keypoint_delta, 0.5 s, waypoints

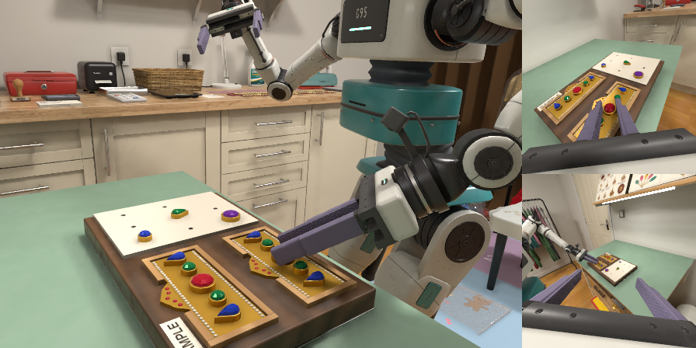R -79 -27 993, 0 39 -92, -95 30 13, 128. L 41 245 472, -81 55 21, 25 0 97, 30. Base. Camera 300, 1 29 96, 100 -3 0

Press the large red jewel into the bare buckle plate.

R500500500 L500494500499501490504502510 B500500500
